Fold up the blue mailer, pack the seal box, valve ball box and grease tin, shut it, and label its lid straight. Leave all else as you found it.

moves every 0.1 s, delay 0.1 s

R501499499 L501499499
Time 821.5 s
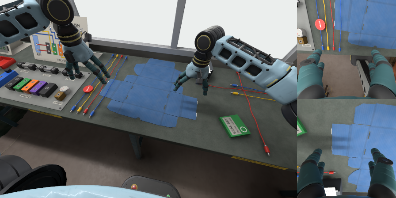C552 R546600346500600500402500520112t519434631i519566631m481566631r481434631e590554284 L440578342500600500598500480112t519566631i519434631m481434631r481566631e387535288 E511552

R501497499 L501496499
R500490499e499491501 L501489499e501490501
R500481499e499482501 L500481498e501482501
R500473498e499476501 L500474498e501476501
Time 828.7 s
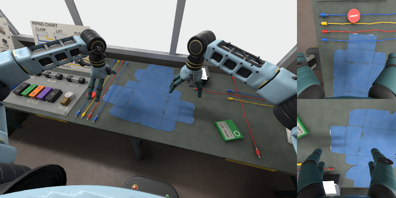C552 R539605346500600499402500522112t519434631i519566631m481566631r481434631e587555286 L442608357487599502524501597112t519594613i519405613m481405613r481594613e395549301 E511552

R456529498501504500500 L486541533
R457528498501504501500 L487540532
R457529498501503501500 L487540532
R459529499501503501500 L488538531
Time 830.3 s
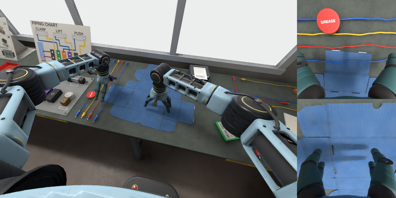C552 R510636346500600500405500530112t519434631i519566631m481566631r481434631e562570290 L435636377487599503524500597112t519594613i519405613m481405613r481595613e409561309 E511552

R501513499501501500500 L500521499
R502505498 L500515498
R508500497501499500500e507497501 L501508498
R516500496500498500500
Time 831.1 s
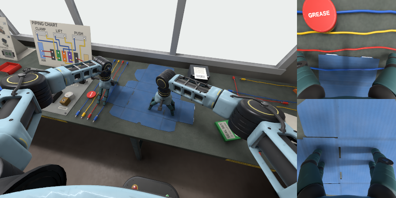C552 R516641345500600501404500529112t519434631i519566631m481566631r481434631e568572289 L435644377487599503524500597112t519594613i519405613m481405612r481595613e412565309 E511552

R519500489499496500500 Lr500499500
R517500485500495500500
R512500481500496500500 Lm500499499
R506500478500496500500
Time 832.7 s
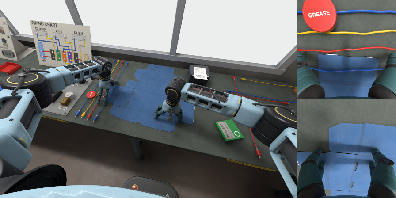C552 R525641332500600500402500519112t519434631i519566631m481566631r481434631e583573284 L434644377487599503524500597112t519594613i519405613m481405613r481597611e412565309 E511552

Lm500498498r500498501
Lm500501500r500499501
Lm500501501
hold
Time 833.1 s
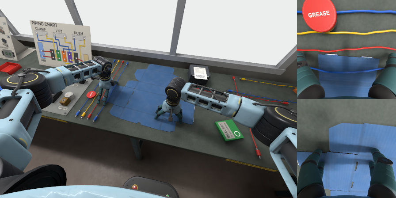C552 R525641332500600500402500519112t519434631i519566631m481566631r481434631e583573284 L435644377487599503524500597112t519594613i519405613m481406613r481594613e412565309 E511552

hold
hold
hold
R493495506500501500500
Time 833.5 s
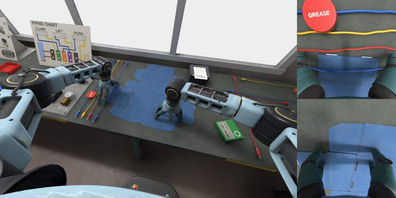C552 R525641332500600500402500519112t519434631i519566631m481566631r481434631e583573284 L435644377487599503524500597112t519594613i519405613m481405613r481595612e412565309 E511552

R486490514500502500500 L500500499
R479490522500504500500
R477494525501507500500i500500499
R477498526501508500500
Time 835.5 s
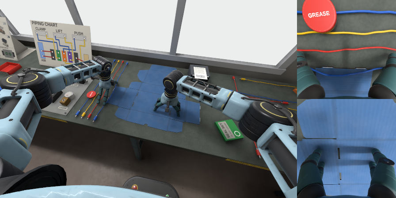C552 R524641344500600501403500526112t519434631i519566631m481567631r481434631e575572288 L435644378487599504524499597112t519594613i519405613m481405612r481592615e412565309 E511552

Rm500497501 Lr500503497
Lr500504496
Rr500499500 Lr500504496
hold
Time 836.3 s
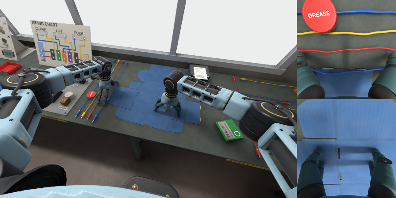C552 R524641343500600500403500526112t519434631i519566631m481566631r481434631e576572287 L435644378487599503524500597112t519594613i519405613m481405613r481597611e412565309 E511552

R504505498500499500500 Lr500498502
R509505496500498500500m500498501 Lr500498502
R514505493500497500500 L501501500
R518504492500497500500r500500499 Lm500499499r500499501
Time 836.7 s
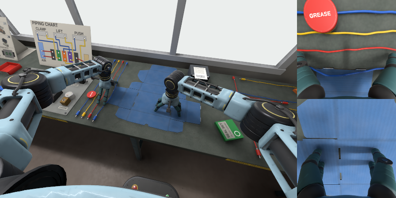C552 R526641343500600501403500525112t519433631i519567631m481566631r481434631e576572288 L435644378487599503524501597112t519594613i519405613m481408614r481595612e412565310 E511552

R518504491499496500500t500500499i500496501
R518504491499496500500i500495501 L501501500m500498498
R516504489500496500500
R512504486500497500500
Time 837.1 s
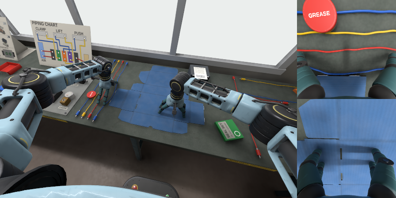C552 R531641341500600500402500521112t519434631i519567631m481566631r481434631e582572285 L435644378487599503524501597112t519594613i519405613m481407614r481595612e412565310 E511552

R509504482499497500500 Lm500498498
R505504479499497500500t500500501r500500501e513499493 Lr500499501
R503504476499497500500t500501501e513499493
R502504475
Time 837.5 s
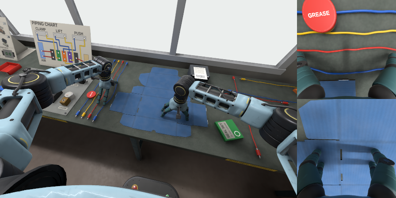C552 R533641335500600501401500517112t518433630i519565631m481566631r481433630e588572282 L434645378487599503524500597112t519594613i519405613m481406613r481595612e412565310 E511552

R502504477499498500500 Lm500498498r500498501
R502504484t501502501
Ri500498502r500502501
Rt501502501m500497501
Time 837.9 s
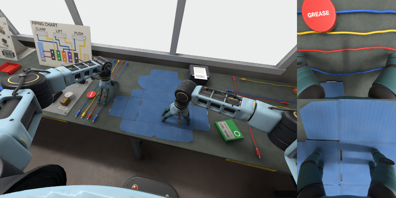C552 R533641329500600501401500514112t518433631i519565631m481566631r481433631e592572280 L435644378487599504524500597112t519594613i519405613m481405612r481593614e412565310 E511552

Lr500501499
Rt501502501i500498501r500502501
R501502497t501509500i500491500m500491500r500510500 L500498498
R501493496t500513500i500488499m500488500r500513500 L501487497r500501499
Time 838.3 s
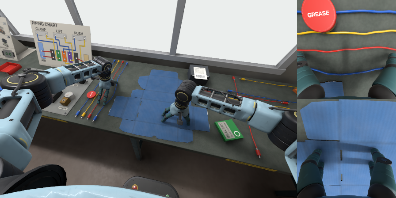C552 R534641329500600501401500514112t518433631i519565632m481566631r481433631e592572280 L434645378487599504524499597112t519594613i519405613m481405612r481593614e412565309 E511552

R500481495m500488500 L501475495r500502499
R500469493t500512500i500489500m500489500r500512500 L502464492m500500499
R499466491t500512500i500489500m500489500r500511500 L503463490m500501500r500501499e489481497
R500477492t500512500i500488500m500489500r500511500 L502475492m500499500
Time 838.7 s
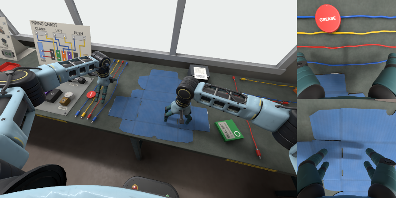C552 R533634326500600500401500514087t518449631i519552631m481552631r481448631e593569279 L435635376487599504524499597112t519594613i519405613m481408614r481595612e408562308 E511552

R500490496t500512500i500489500m500489500r500511500 L501488496
Rt500512500i500489500m500489500r500511500 Lr500499500
Rt500512500i500489500m500489500r500511500
Rt500512500i500489500m500489500r500512500
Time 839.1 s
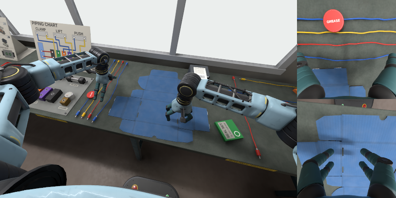C552 R533630325500600500401500515058t518465631i519539631m481539631r481461631e594567279 L435631375487599504524500597112t519594613i519405613m481405613r481594613e406558307 E511552

Rt500505500i500488500m500488500r500512500
Rt500505500i500493500m500493500r500511500
R501499498t500503500i500494500m500494500r500505500
Rt500504499i500495499m500495499r500504499
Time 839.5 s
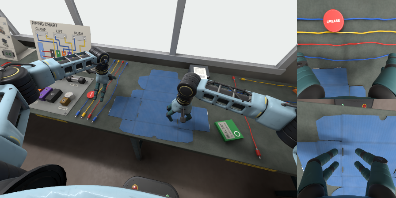C552 R533630325500600500401500514038t518474631i519528632m481528632r481473631e594567279 L435631375487599503524500597112t519594613i519405613m481405613r481591616e406558307 E511552

Rt500515495i500477492m500477492r500521492
Rt500501500i500498500m500498500r500502500
Rt500497501i500503501m500503501
Rr500491503
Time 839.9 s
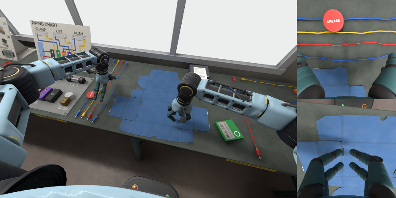C552 R533630325500600500401500514020t519481630i519517629m481517629r481483629e595567279 L435631375487599503524500597112t519594613i519405613m481405613r481591616e406558307 E511552

hold
Lt500498502i500502502m500502502r500502499
Lt500491508i500510508m500510508r500494505
Lt500481514i500520514m500520514r500483512
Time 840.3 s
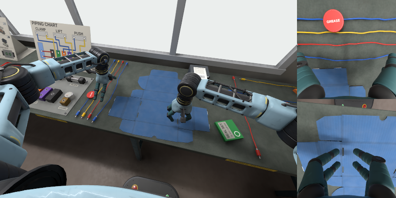C552 R533630325500600500401500515031t518476631i519524631m481524631r481476631e595567279 L435631375487599503524500597112t519593614i519406613m481406614r481592615e406558307 E511552

Lt500476515i500525516m500525515r500476515
Lt500481510i500521511m500520511r500480511
Lt500489505i500513506
hold
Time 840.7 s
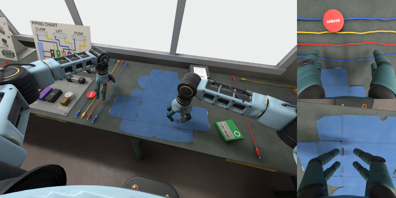C552 R533630325500600500401500514031t518476631i519524631m481524631r481476631e595567279 L435631375487599503524500597112t519569630i519430629m481430629r481570629e406558307 E511552

hold
R509501489502500507500 L505499490501507498500t500497501i500504501m500504501r500496501
R518501479503501514500 L509500482502514495500t500488500i500514500m500513500r500486500
R525502472503502519500 L511499476503519493500t500488500i500513500r500487500
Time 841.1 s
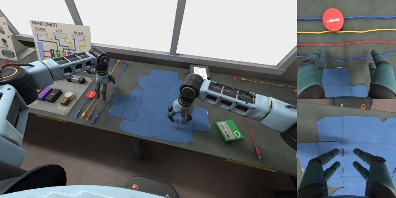C552 R535630323495600501401495515032t518476631i519524631m481524631r481476631e597568277 L436632373488599504528499596112t519565631i519435631m481435631r481565631e406558306 E511552

R527502471503502521500 L512498474503520493500t500489500i500512500m500511500r500488500
R526503472503502521500 L511499475502520492500t500489500i500512500m500511500r500488500
R525503473503502521500 L511500475501520492500t500489500i500512500m500512500r500488500
R525503473503502520500 L511500476501520492500t500489500i500512500m500512500r500488500
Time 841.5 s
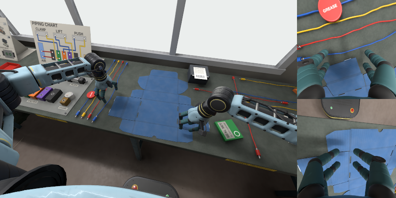C552 R543631314470595506406470516032t518476631i519524631m481524631r481476631e612569260 L440631365499600510551492586081t519549632i519452631m481450631r481549631e396558301 E511552

R524503474503501519500 L511500476502520492500t500489500i500512500m500511500r500488500
R517501482502501513500 L511500476502519492500t500489500i500512500m500512500r500488500
L511500476502519492500t500489500i500512500m500512500r500488500
L510500476502519492500t500488500i500512500m500512500r500488500
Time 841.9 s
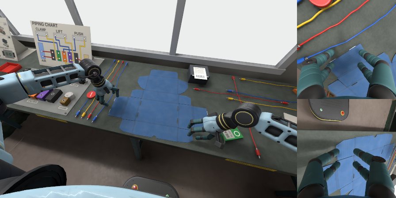C552 R550631306452587510415451516032t518476631i519524631m481524631r481476631e621567241 L444631356511599511570484570053t519535632i519465631m481463631r481535631e390558295 E511552

L510501477502520492500t500495500i500505500m500511500r500495500
L510501476502520493500t500494500i500505500m500505500r500495500
R500500499 L511500476502520493500t500498499
L511499476502519492500t500491498i500512497m500510497r500487497
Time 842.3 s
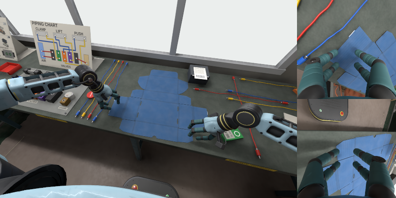C552 R550631306451587510415450516032t518476631i519524631m481524631r481476631e621567240 L449632348523597510583475550036t519526632i519473631m481474631r481527631e385558289 E511552

L511500476502519492500t500498500i500502500m500502500r500498500
L511500476502519492500m500501500
L511500476502520492500t500503501
L511500476502520492500
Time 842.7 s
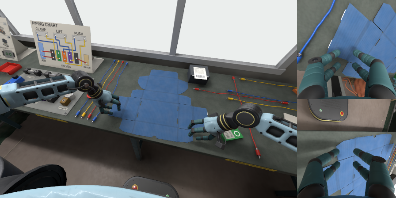C552 R550632306451587510415450516032t518476631i519524631m481524631r481476631e621567240 L453632339534594506590466527029t519523631i519477631m481477631r481523631e382558285 E511552

L511500477502520492500
L511500477502519493500
L511500477502520493500
L512500476502520493500
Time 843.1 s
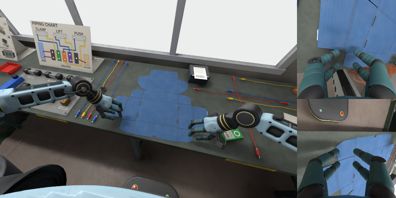C552 R550632306451587510415450516032t518476631i519524631m481524631r481476631e621567240 L457632331543590498590457504031t519524631i519476631m481477631r481524631e381558282 E511552

L511500477502519493500
L507500484501512495500
hold
hold
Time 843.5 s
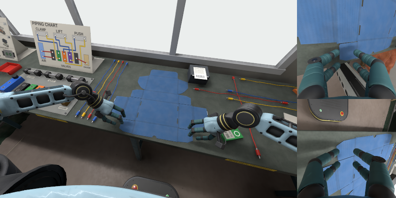C552 R550632306451587510415450516032t518476631i519524631m481524631r481476631e621567240 L461632324548587492586451485031t519524631i519476631m481477631r481524631e380559281 E511552

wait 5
L500500500
hold
hold
hold
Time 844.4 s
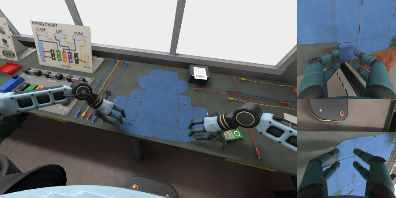C552 R550632306451587510415450517032t518476631i519524631m481524631r481476631e621567240 L461632324549587491585450485031t519524631i519476631m481477631r481524631e380559281 E511552

R499514500500499501500 L501514498
R497526502 L504526498
R494524502 L506523498
R492512502 L508511498
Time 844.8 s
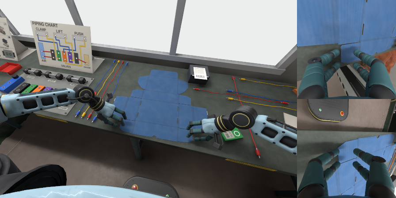C552 R550637307450586509415449516032t518476631i519524631m481524631r481476631e620569241 L462638323549587490585450485031t519524631i519476631m481477631r481524631e381560282 E511552

R492503500e498501507 L508502497
R492500500 L509501496e503499506
R494495500 L507496498i500497501m500498501
R495490500 L506490498m500499501
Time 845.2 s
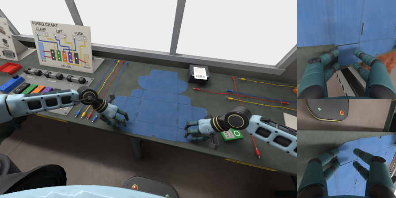C552 R547638307451587509415450516033t518475631i519524631m481524631r481475631e620570244 L464638323548587491586451485032t519524631i519476631m481476631r481524631e382561284 E511552

R495484500 L506484498
R493479500 L506479497
R490477500t500503500r500504500 L509477497i500503499m500504499
R487477500t500504500 L512477496i500505499m500506499
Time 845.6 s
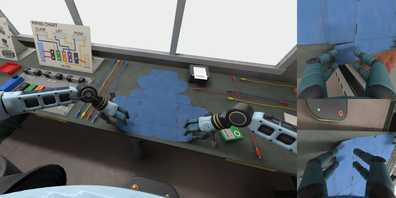C552 R546633307451587509415450516035t518473631i519524631m481524631r481473632e620568244 L465633323548587491586451485036t519524631i519471632m481471632r481524631e382559284 E511552

R484479502t500505499r500506499 L516479496i500506499m500508499
R481481503t500506499 L520481496i500508499m500509499
R478486503t500507499r500507499 L523486495i500509498m500510498
R476492504r500507499 L525492494i500510498m500511498
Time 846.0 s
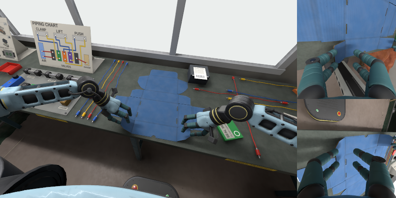C552 R541625309452587509414451516033t518475631i519524631m481524631r481474631e619567247 L470625322548588491586452485036t519524631i519471632m481471632r481524631e383558285 E511552

R475499504 L527499494i500509498m500511498
R474505504 L528505494
R471509504t500496502r500497501 L530509494i500498502m500500502
R469512505t500492503r500493503 L531511494i500491504m500493504
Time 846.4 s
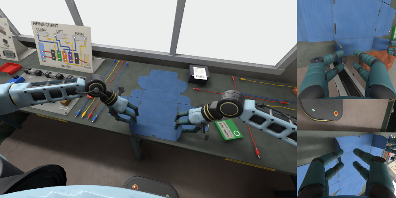C552 R532622311451587510415450516021t519487628i519524631m481524631r481486628e616569254 L479623321548587491586451484019t519524631i519489626m481489626r481524631e386559291 E511552

R469515505t500487504r500488504e484510522 L530514494i500486506m500488506
R471519504t500484505r500485505 L528516494500500499500i500482507m500483507e520507519
R476523504t500481505r500482505 L525520495i500479507m500480507
R479524503t500481504r500483504 L522522495i500483504
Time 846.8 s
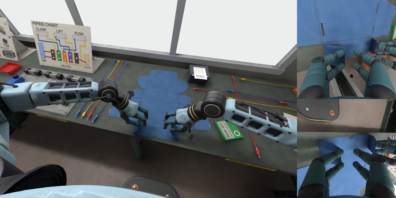C552 R521627312451587509415450516028t518480631i519524631m481524631r481481630e611572262 L490628318549587491585450484026t519524631i519482631m481483630r481524631e393562297 E511552

R484522501t500490501r500496500 L517522495m500496500
R489521499t500498500r500502499 L511521495
R494515498t500504499r500504499 L505515497i500500499m500503498
R501504499t500507499 L500505499r500499500
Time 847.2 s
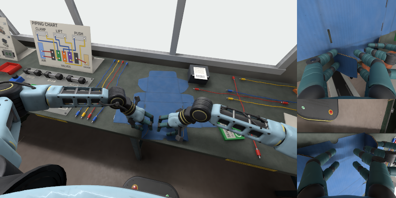C552 R516635313451586509415450516039t518468632i519524631m481524631r481474631e606577265 L496636317549587491585450484037t519524631i519471632m481475632r481525631e398565301 E511552

R514484497t500506499r500502500 L487484502i500504499
R528466494t500504499 L473466504
R539458492 L461458506i500504500
R544459491 L456459508
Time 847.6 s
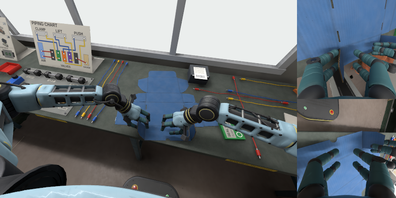C552 R522629312450586510415449516032t518475631i519524631m481524631r481476631e609575262 L489629318549587491585450484034t519524631i519474631m481476631r481524631e394563298 E511552

R543464499 L460463514
R538469510 L468469523
R534483528 L478483538
R532496544 L486496552
